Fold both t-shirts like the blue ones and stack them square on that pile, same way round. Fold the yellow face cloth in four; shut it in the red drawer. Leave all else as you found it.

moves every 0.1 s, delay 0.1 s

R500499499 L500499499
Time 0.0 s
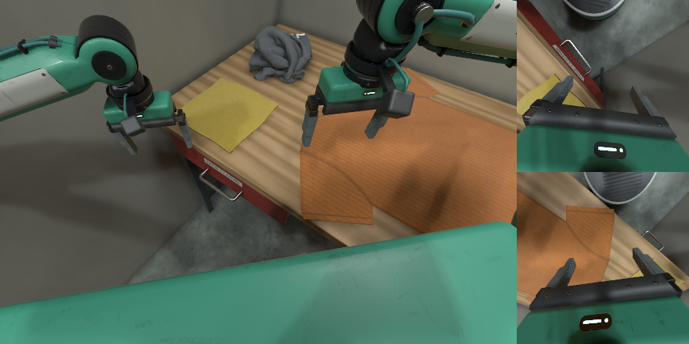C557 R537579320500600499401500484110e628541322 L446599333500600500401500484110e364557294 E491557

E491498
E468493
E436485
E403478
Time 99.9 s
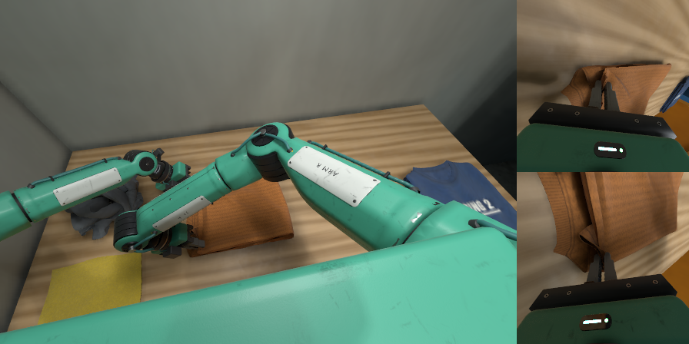C555 R459672305553584511582446517011e511591328 L447672355553584511582446517011e366594279 E488554

R500499500499500507504 L501499499499501507504
R500499500498500508500 L500499499498501508500
R500499499498500508500 L499498499498500508500
R499499499499500508500 L499498499498500508500
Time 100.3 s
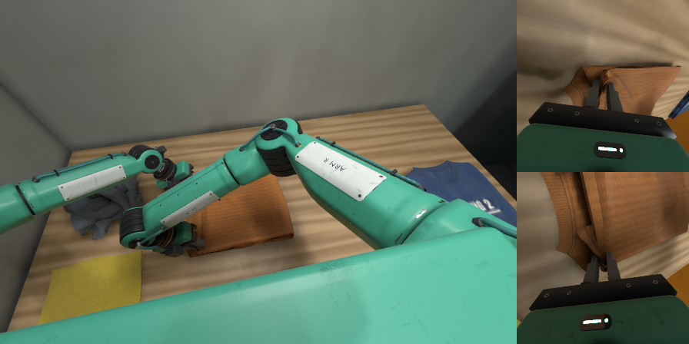C555 R459672305545589509587455518015e514590330 L447672355545589509587454518015e367592282 E488554

R498499498498500508500 L499499498498500508500
R498500499498500508500 L498499499499500509500
R498501499498500509500 L497500499499500510500
R498501498498500510500 L497500499498500510500
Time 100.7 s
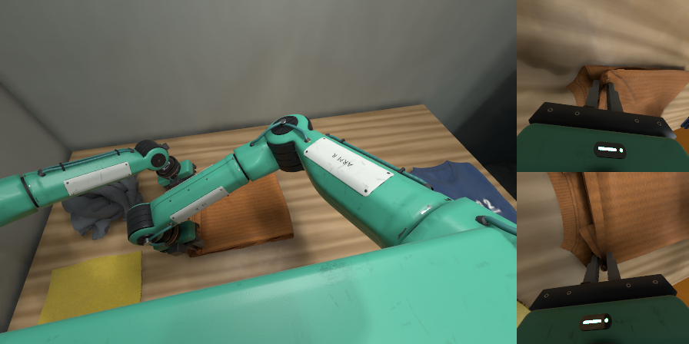C555 R457672305532595506593468519015e521590334 L445672355531595506593468519015e369589287 E488554

R496501498498500510500 L496501498498500509500
R495500498499500507500 L495501498499500507500
R494500498499500504500 L494499498499500504500
R492500497 L492499497
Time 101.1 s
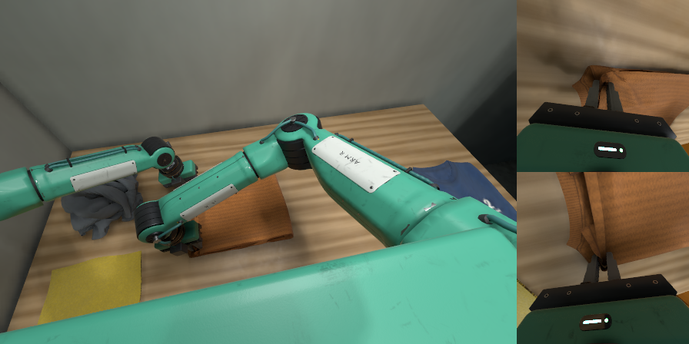C555 R455673304522598504596478520015e524591335 L443672355522598504596478520015e370587289 E488554

R490500497500500501500 L490500497500500501500e496496498
R489499497 L489500497
R489499497 L489499497
R490499497 L490499497
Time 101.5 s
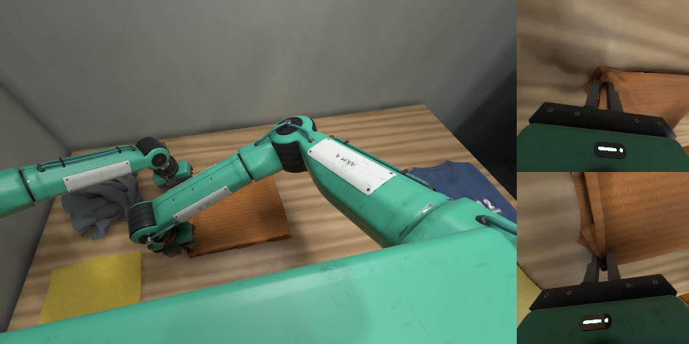C555 R450673303520598504596479520015e522592334 L438672354521598504596479520015e369585288 E488554

R491499496500500500503 L492499497500500500503
R494499498500500501500 L494498498500500501500
R496498498500500502507 L495497498500500502507
R497493499500500504500 L497493499499500504500
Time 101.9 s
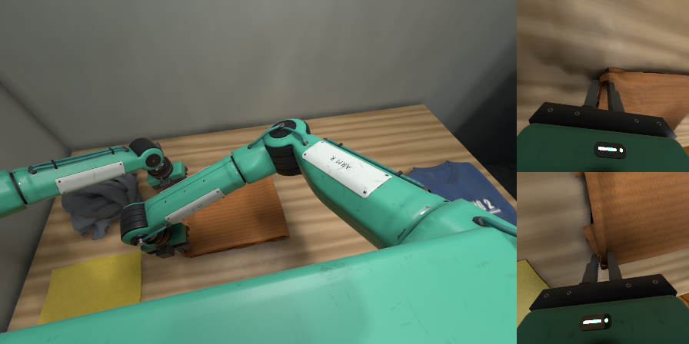C555 R447673302519598504596480520025e519592332 L434672353519598504596480520026e367584286 E488554

R498489499499500505513 L498489499499500506512
R499485499499500506500 L499484499499500506500
R499483499499500506506 L498483498499500505507
R499484499499500504500 L499485499499500504500
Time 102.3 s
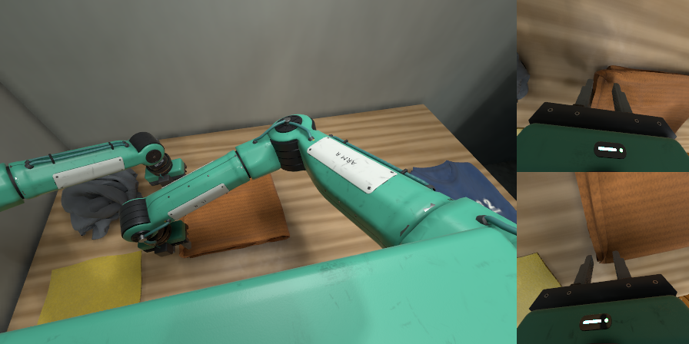C555 R445667302511599502597489520044e522590335 L433666353512599502597488520045e366581288 E488554

R501489499499500503500 L500489499499500503500
R501494499 L501494499
L501497499500500501500
hold
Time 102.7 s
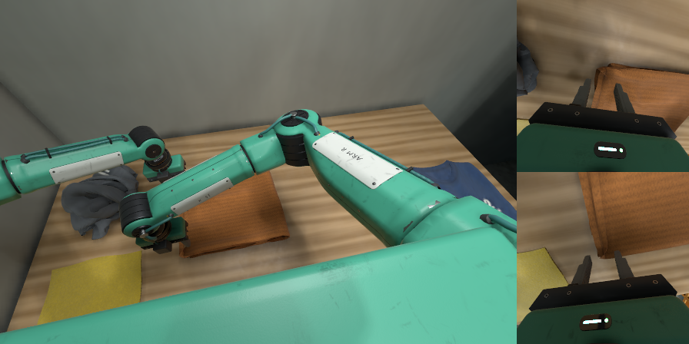C555 R445664302508600501598491520044e523589336 L433663352509600502598491520045e367579288 E488554

hold
E498499
E483492
E455481
E421466
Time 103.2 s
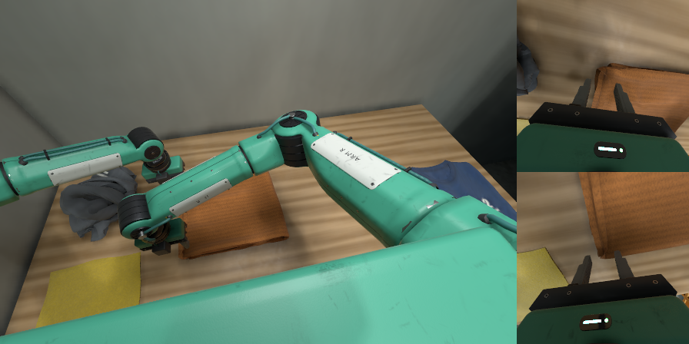C554 R444664301509600502597491522044e522589336 L431664351509600502597491522045e366579286 E487554

E391454
E372446
E366444
E376448
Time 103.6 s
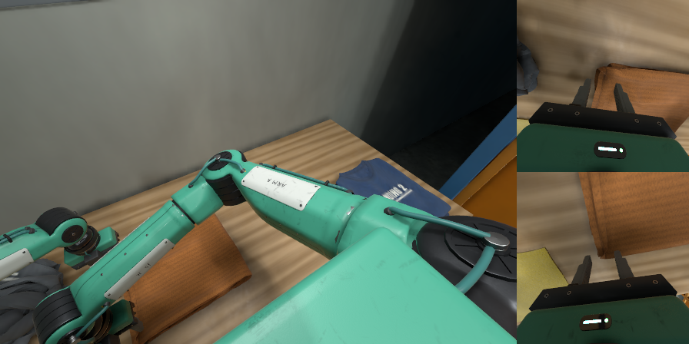C544 R421667270507600505580491559044e479592333 L389667311507600505580491559045e356582225 E464544

E400458
E435473
L501499501
hold
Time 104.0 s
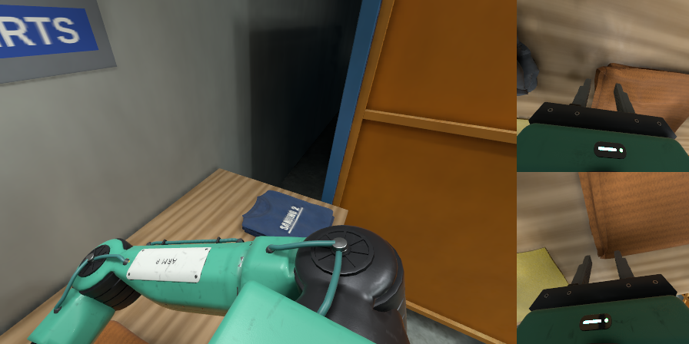C532 R412671226504600508543491590044e433596309 L365671246504600508543491590045e376586155 E436532

hold
hold
hold
hold
R501500503501500500503 L502500501500500500503
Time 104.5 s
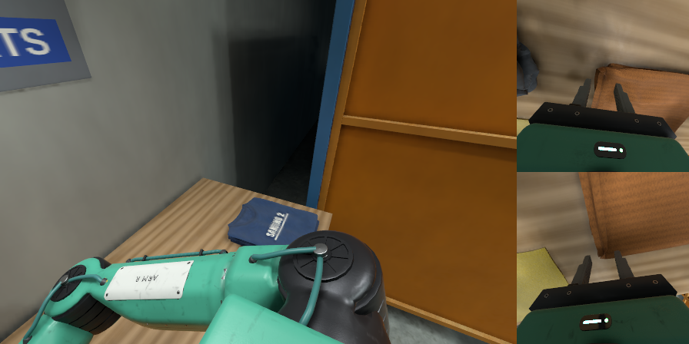C532 R413672223504600508540491591044e431596307 L364671243504600508540491591045e378587152 E434532

R500501505501500500511 L503501502501500500511
R498503508502500499500 L504503504502500499500
R498505510503500499505 L505505505503500499504
R498507510503500499500 L505507505503500499500
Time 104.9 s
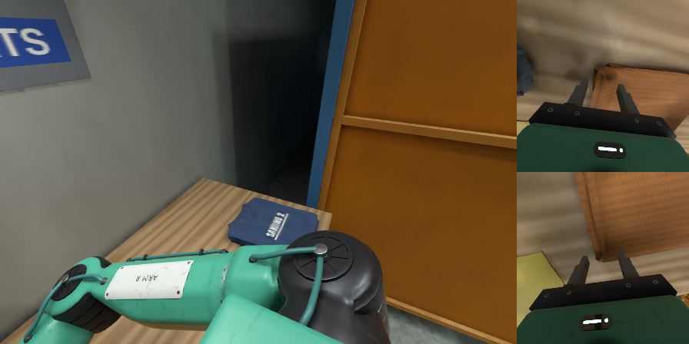C532 R412673226505599510540489591060e431596307 L365672244505599510540489591060e378588152 E434532

R499508508503500499500 L504508504503500499500
R500509505 L503509503
R501510501501500500500 L502510501501501500500
R502511500 L502511500e500503504
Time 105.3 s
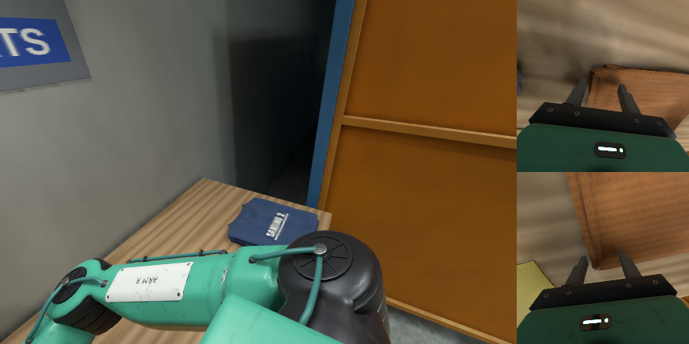C532 R411678228506599514540485590060e431598306 L366677245506599514541485590060e379591152 E434532

R502511500 L501511500
R501509501 L501508501
R501506501 L501505500
L501502500
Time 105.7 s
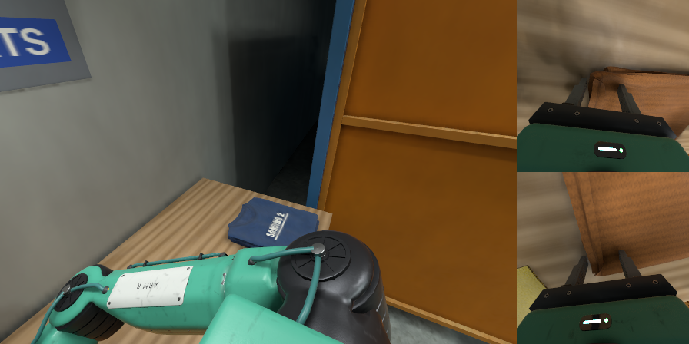C532 R411682229506599514540485590060e432600306 L366681245506599514541485590060e379592153 E434532

R501500500
hold
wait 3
R501500501 L501500501500499500500
R501501501
